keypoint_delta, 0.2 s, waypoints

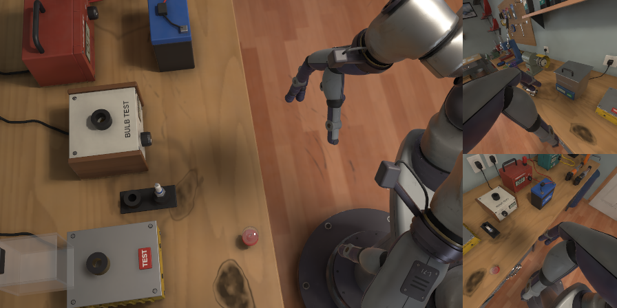R 135 722 381, -15 86 -48, -38 40 83, 106, tips 16 -12 136, 28 115 137, 6 116 138, -11 31 88. L 135 652 76, -39 92 5, 29 7 95, 106, tips 16 12 136, 28 -115 137, 6 -116 138, -11 -31 88. Camera 988, -1 92 39, 100 1 0

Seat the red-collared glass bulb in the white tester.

R492533460562468493523499450t500500500i500500500m500500500r500500500 L500500500t500500500r500500500
